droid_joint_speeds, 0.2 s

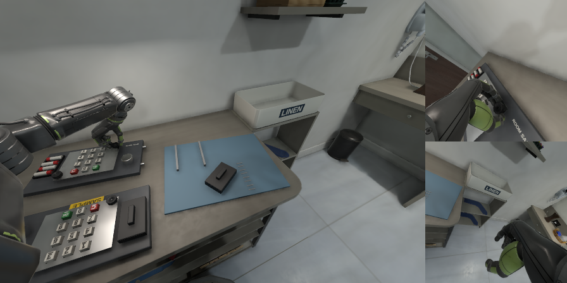R joints 137 90 -96 122 93 -94 32, 351 -384 235, -1 0 -100, 100 0 -1, 28, tips 15 17 124, 15 77 125, 6 43 74, -10 40 66, -21 39 60. L joints 92 56 -95 77 61 -109 122, 500 493 47, 0 0 -100, 28 -96 0, 24, tips 15 -26 124, 23 -65 125, 6 -64 125, -10 -40 66, -22 -39 59. Torso joints 290. Base. Head 10 41. Camera 104 15 467, 75 14 -65, 18 -98 0

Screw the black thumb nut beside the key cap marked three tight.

[0.00, 0.00, 0.00, 0.00, 0.00, 0.00, 0.00, 0.70, 0.000, 0.000, 0.000, 0.000, 0.000, 0.000, 0.000, 0.000, 0.000, 0.000, 0.000, 0.000, 0.000, 0.000, 0.000, 0.03, 0.51, -0.01, 0.81, -0.37, 0.67, -1.09, 0.86, 0.005, -0.058, -0.009, 0.000, 0.005, 0.001, 0.000, 0.035, -0.009, 0.000, 0.000, 0.000, -0.001, 0.000, -0.005, 0.000, 0.000, 0.000, 0.00, 0.00, 0.00]
